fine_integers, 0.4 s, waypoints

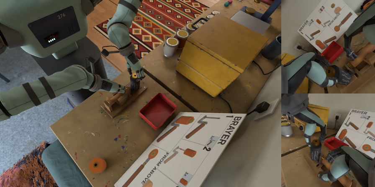R 435 42 99, -27 46 -84, 92 38 -9, 40, tips 13 13 104, 18 65 105, 4 65 105. L 458 127 118, -1 1 -100, -100 -7 1, 35, tips 13 -15 104, 18 -62 105, 3 -62 105. Base. Camera 735 -134 644, -32 36 -88, 70 71 4
43459,4150,9934,-14801,-21498,-3182,3962,1309,1283,10442,1774,6489,10541,358,6520,10490,45789,12719,11845,22930,-21404,-216,3462,1278,-1506,10445,1809,-6233,10518,304,-6222,10515,0,0,0

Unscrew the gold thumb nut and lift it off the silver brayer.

43418,4198,9957,-14799,-21501,-3173,3993,1314,1275,10441,1771,6510,10542,353,6529,10495,45687,12934,11856,13965,-28116,-72,3442,1278,-1606,10445,1810,-6183,10516,305,-6218,10510,0,1,0
